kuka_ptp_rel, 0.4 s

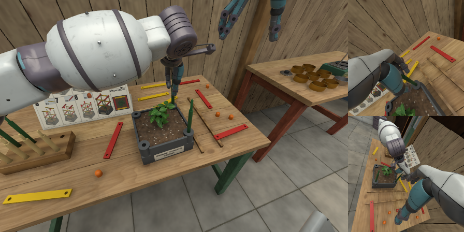R joints 117 93 -46 111 118 -88 -18, 523 -482 394, 0 -1 -100, 71 71 0, 119, tips 21 -14 152, 30 130 154, 6 130 154. L joints 127 2 -82 99 55 -89 73, 666 -303 193, 2 3 -100, -93 36 -1, 36, tips 21 -30 153, 34 -86 154, 9 -86 154. Torso joints 280. Base. Head -32 43. Camera 248 -44 494, 62 -39 -68, -53 -85 0

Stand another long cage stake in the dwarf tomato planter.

L: PTP_REL {A1 2.13, A2 -0.36, A3 2.52, A4 -0.84, A5 2.36, A6 -1.78, A7 -1.40}
L: GRIP(36.8)
